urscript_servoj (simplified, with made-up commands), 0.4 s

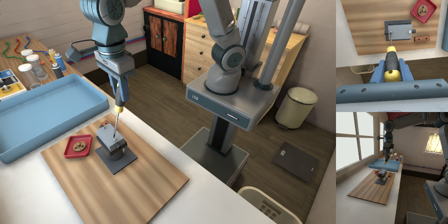R joints 34 23 36 90 -14 71 -173, 565 -65 294, 0 0 -100, -5 -100 0, 30. Torso joints 528. Camera 793 328 616, -54 -50 -67, -68 74 0
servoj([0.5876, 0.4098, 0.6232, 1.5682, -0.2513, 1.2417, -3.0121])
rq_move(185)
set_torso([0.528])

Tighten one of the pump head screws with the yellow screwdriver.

servoj([0.5914, 0.4174, 0.6187, 1.5985, -0.2576, 1.2053, -3.0101])
rq_move(208)
